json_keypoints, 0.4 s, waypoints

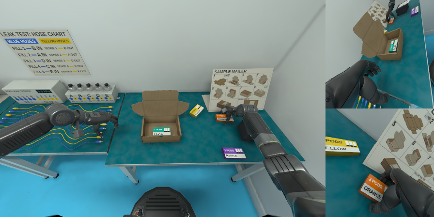R 587 -431 17, 0 0 -100, 100 -8 0, 74, tips 15 2 124, 21 91 125, 4 91 125, -13 92 121, -27 90 109. L 404 278 154, 1 0 -100, -67 74 -1, 68, tips 15 -6 125, 21 -88 126, 4 -89 126, -13 -89 122, -28 -91 109. Base. Head 0 47. Camera 78 0 676, 67 0 -74, 0 -100 0
{"right": {"points": [586.5, -431.2, 136.9, 539.7, -427.6, 16.8, 633.7, -435.2, 16.9], "thumb": [15.2, 1.8, 124.4], "index": [20.8, 90.9, 125.2], "middle": [3.7, 91.4, 125.0], "ring": [-12.6, 91.7, 121.3], "little": [-27.2, 90.0, 108.9]}, "left": {"points": [403.2, 278.6, 274.2, 374.7, 311.2, 154.0, 433.5, 245.6, 154.5], "thumb": [14.8, -5.6, 124.5], "index": [21.2, -88.4, 125.7], "middle": [3.7, -89.0, 125.5], "ring": [-12.6, -88.9, 121.9], "little": [-27.6, -90.7, 108.7]}, "base": [0.0, 0.0, 0.000], "head": [-0.001, 0.820]}

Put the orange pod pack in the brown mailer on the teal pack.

{"right": {"points": [587.0, -431.4, 136.9, 556.2, -429.4, 16.9, 617.2, -433.4, 16.8], "thumb": [15.2, 14.1, 124.4], "index": [20.8, 80.8, 125.3], "middle": [3.7, 83.2, 125.1], "ring": [-12.6, 79.0, 121.3], "little": [-27.1, 80.9, 108.8]}, "left": {"points": [403.5, 279.1, 274.0, 375.4, 311.8, 153.7, 433.6, 246.0, 154.3], "thumb": [14.9, -5.3, 124.5], "index": [21.2, -89.1, 125.7], "middle": [3.6, -88.6, 125.5], "ring": [-12.6, -88.6, 121.9], "little": [-27.6, -90.9, 108.8]}, "base": [0.2, 0.4, 0.000]}
